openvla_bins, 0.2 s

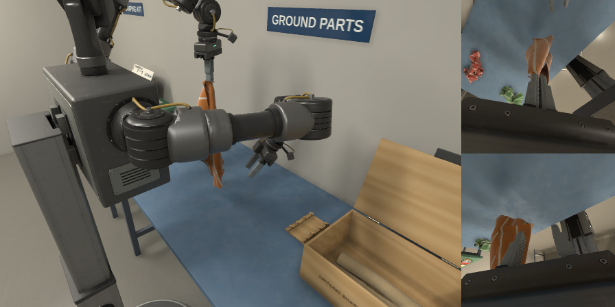R 74 60 1050, -55 72 41, 10 55 -83, 46. L -74 -269 991, 1 87 50, -42 46 -79, 2. Base. Camera 803, -1 -87 -49

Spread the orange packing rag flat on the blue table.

127 125 131 127 128 136 108 128 128 128 128 151 141 0 128 128 128
